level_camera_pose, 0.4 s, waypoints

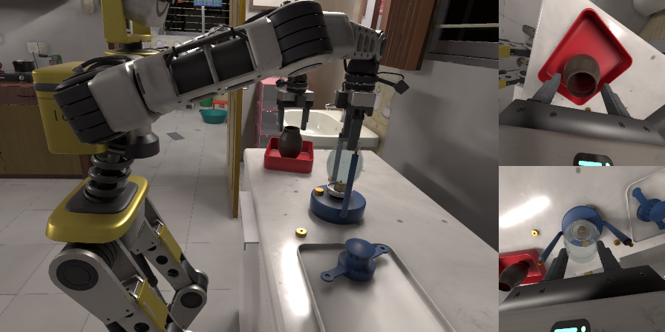R 245 222 690, 0 100 0, -10 0 -100, 54. L 158 287 1011, 0 100 0, 95 0 33, 76. Base. Camera 412, 2 40 92, 100 -5 0
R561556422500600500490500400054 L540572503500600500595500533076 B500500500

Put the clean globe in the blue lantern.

R561557422500600500490500401049 L539572503
